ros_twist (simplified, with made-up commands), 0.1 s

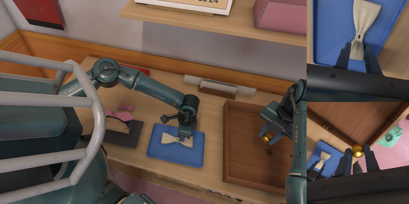R 513 -391 233, -1 0 -100, -27 -96 1, 26. L 451 -131 57, 0 0 -100, 88 47 0, 29. Base. Camera 43 -272 783, 51 37 -77, 60 -80 1

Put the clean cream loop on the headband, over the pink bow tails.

right_twist: {linear: {x: 0.000, y: 0.000, z: 0.000}, angular: {x: 0.00, y: 0.00, z: 0.00}}
right_gripper: {position: 0.000}
left_twist: {linear: {x: -0.013, y: 0.036, z: -0.071}, angular: {x: 0.00, y: 0.00, z: 0.00}}
left_gripper: {position: 0.029}
cmd_vel: {linear: {x: 0.000, y: 0.000}, angular: {z: 0.00}}
